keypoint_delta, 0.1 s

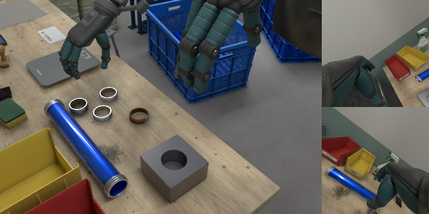R -171 457 646, -7 100 -6, -79 -9 -61, 62, tips 15 10 125, 21 85 125, 4 89 125, -12 89 122. L 72 213 330, 0 100 0, 79 0 62, 96, tips 15 12 123, 21 -106 124, 4 -106 125, -13 -107 122. Camera 672, 0 67 74, 100 0 0

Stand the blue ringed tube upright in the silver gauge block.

R497541471495503495487492487t500495500i500503500m500499500r500501500 L531484486500500500500500500
